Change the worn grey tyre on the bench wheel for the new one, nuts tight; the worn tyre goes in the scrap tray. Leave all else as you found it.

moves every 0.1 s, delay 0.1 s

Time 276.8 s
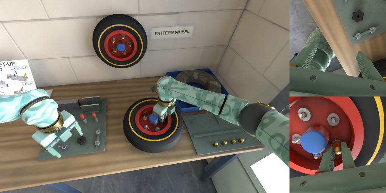C547 R526646344500600500586500550017e582580300 L436623305500600500552500585087e381539266 E491547

R500500499501559501500
R500500499501559500500
R500500499500559500500
R500500499500559501500
R500500499500556501500
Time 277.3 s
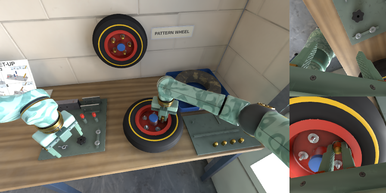C547 R526646345500600500588500453017e582581300 L436623305500600500552500585087e381539266 E491547

R500500499500552500500
R499500499500539500500
R499500499500519500500
hold
hold
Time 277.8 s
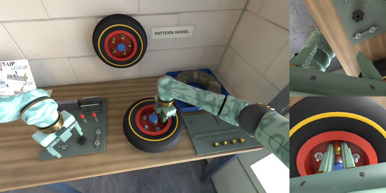C547 R526646344500600500539500408017e582581300 L435623305500600500552500585087e381539266 E491547

R499500499501499500510
R499500499501499500507
hold
hold
R501499500500497500500
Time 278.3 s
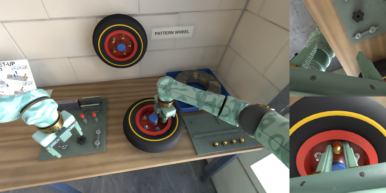C547 R526647344500600500540500408024e582581300 L436623305500600500552500585087e381539266 E491547

R501499500500483500500
R500499500499467500500
R500500500499454500500
R500500500500445500500
R500500499500442500500
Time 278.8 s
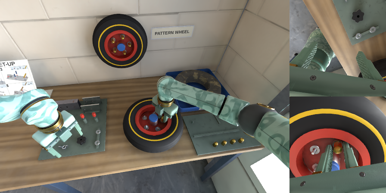C547 R526647344500600500588500453024e582581300 L436623305500600500552500585087e381539266 E491547

R500499499500442500500
R500499499500442500500
R501500500500441499500
R500500500500441499500
R500499500500442500500
